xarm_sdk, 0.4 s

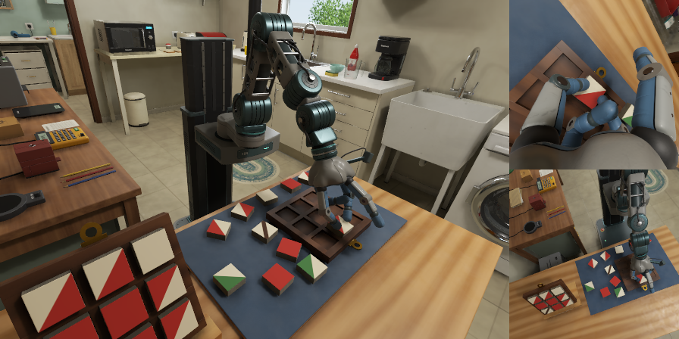R 690 -72 61, 51 4 -86, 13 -99 4, 27, tips 0 -24 159, 94 0 157, 0 22 158, 23 0 99. Base. Camera 970 -569 494, -68 52 -51, 58 81 6
arm.set_servo_cartesian([689.5, -71.7, 61.4, 177.6, -30.6, 8.9])
arm.set_gripper_position(145)
arm.move_thumb(0.0, -24.3, 158.6)
arm.move_index(93.6, 0.0, 157.3)
arm.move_middle(0.0, 22.0, 158.1)
arm.move_ring(23.4, 0.0, 98.7)
base.move(0.0, 0.0, 0.0)

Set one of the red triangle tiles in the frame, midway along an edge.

arm.set_servo_cartesian([688.0, -74.3, 56.8, 180.4, -32.7, 7.4])
arm.set_gripper_position(64)
arm.move_thumb(0.0, -17.3, 155.6)
arm.move_index(93.1, 0.0, 156.9)
arm.move_middle(0.0, 9.9, 152.9)
arm.move_ring(23.3, 0.0, 98.7)
